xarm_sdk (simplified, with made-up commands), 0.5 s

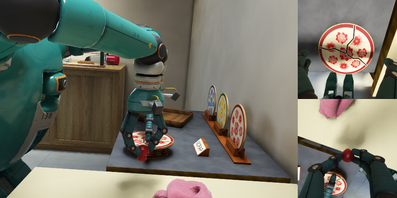R 457 -230 84, 0 0 -100, -90 -44 0, 20, tips 0 -19 144, 12 18 146, -12 18 146. L 464 -46 66, -1 0 -100, 2 -100 0, 126, tips 0 94 133, 12 -94 134, -12 -94 134. Base. Camera 486 -883 338, -3 98 -20, 100 5 6
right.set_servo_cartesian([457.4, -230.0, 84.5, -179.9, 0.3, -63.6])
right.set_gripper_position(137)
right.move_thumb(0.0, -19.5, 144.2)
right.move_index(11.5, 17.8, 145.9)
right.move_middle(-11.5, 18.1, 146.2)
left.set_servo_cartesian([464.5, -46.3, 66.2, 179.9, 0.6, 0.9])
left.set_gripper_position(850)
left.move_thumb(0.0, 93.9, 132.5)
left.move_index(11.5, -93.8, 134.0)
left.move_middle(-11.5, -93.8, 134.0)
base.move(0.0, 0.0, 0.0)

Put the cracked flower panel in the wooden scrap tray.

right.set_servo_cartesian([457.4, -229.9, 84.6, -179.9, 0.3, -63.6])
right.set_gripper_position(36)
right.move_thumb(0.0, 9.7, 128.9)
right.move_index(11.5, -5.7, 135.4)
right.move_middle(-11.5, -6.9, 135.2)
left.set_servo_cartesian([463.6, -42.9, 36.0, 179.8, 0.1, 0.4])
left.move_thumb(0.0, 92.4, 134.8)
left.move_index(11.5, -91.8, 135.0)
left.move_middle(-11.5, -91.8, 135.0)
base.move(-0.2, 0.0, 0.0)
